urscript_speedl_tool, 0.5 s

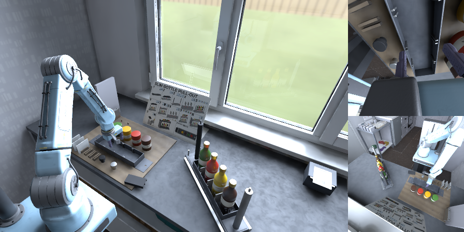R -335 796 828, 0 100 1, 59 0 81, 69. Base. Camera 886, 1 58 81, 100 -1 0

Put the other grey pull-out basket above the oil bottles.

speedl(in_tool([-0.022, -0.020, 0.020, 0.01, -0.01, -0.12]), a=5)
rq_move(9)
set_base([0.000, 0.000, 0.000])
